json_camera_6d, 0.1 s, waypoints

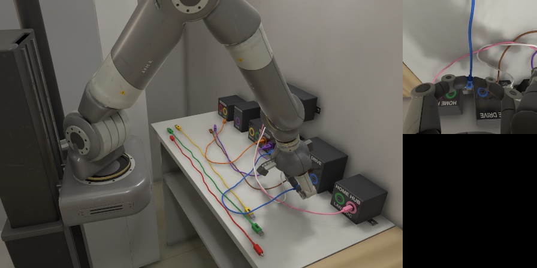R 282 160 941, 31 76 57, -33 -48 81, 8, tips 0 -17 157, 30 127 155, 0 14 159, -30 126 155. Camera 648, 0 -88 -47
{"arm": {"position": [0.282, 0.160, 0.941], "rotation": [-0.893, 0.438, -0.100, -0.327, -0.482, 0.813], "gripper": 0.008, "thumb": [0.000, -0.017, 0.157], "index": [0.030, 0.127, 0.155], "middle": [0.000, 0.014, 0.159], "ring": [-0.030, 0.126, 0.155]}}

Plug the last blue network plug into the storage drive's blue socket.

{"arm": {"position": [0.286, 0.157, 0.960], "rotation": [-0.865, 0.473, -0.166, -0.409, -0.474, 0.780], "gripper": 0.000, "thumb": [0.000, 0.001, 0.146], "index": [0.030, 0.126, 0.155], "middle": [0.000, -0.013, 0.140], "ring": [-0.030, 0.126, 0.155]}}
